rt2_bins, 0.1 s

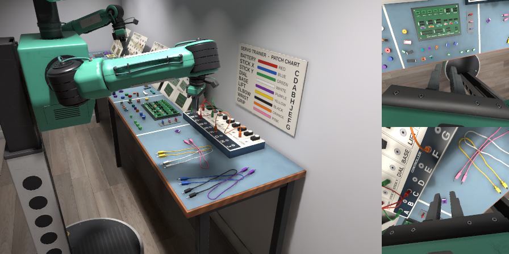R 592 -57 151, -3 4 -100, -74 -67 -1, 19. L 410 396 344, 13 -21 -97, -33 -93 16, 19. Base. Camera 27 -1152 669, 40 80 -44, 90 -44 0

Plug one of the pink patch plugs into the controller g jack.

0 125 120 124 143 138 110 211 128 128 128 128 128 128 211 128 128 128
